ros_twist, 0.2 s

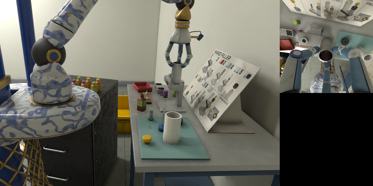R 559 121 1026, 0 1 -100, -37 -93 -1, 39, tips 0 -29 146, 23 13 145, -23 15 146. Base. Camera 296 -801 1234, 11 93 -35, 99 -9 5

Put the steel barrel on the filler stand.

twist: {linear: {x: 0.000, y: 0.000, z: 0.000}, angular: {x: 0.01, y: 0.00, z: 0.49}}
gripper: {position: 0.041}
thumb: {thumb_x: 0.000, thumb_y: -0.020, thumb_z: 0.002}
index: {index_x: 0.008, index_y: 0.004, index_z: 0.002}
middle: {middle_x: -0.014, middle_y: 0.012, middle_z: 0.005}
cmd_vel: {linear: {x: 0.000, y: 0.000}, angular: {z: 0.00}}
